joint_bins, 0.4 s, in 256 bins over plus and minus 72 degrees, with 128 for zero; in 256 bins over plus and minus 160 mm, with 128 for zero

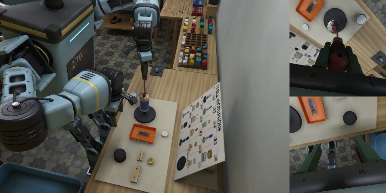R joints 118 52 -114 131 -89 76 -105, 334 -218 251, 0 -1 -100, 3 -100 1, 74. L joints 120 18 -104 105 -74 78 -69, 391 27 321, 0 0 -100, -46 89 0, 31. Torso joints 501. Base. Camera 582 -687 889, -18 68 -71, 97 24 -2

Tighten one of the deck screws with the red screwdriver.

128 128 128 128 128 128 128 173 126 129 129 129 125 128 114 0 128 128 128 128
